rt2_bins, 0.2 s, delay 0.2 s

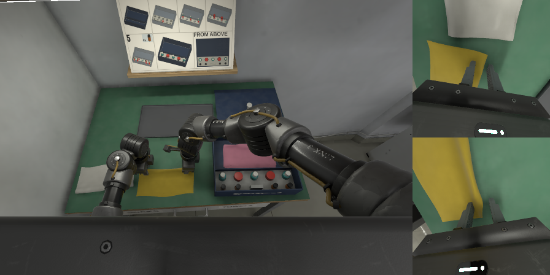R 432 89 14, -5 17 -98, 100 7 -4, 35. L 422 263 14, -5 7 -100, 100 2 -4, 27. Base. Head 0 60. Camera 117 0 819, 50 0 -87, 0 -100 0

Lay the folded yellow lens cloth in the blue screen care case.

0 125 127 128 128 128 128 216 125 128 128 128 128 128 216 128 128 128 128 128
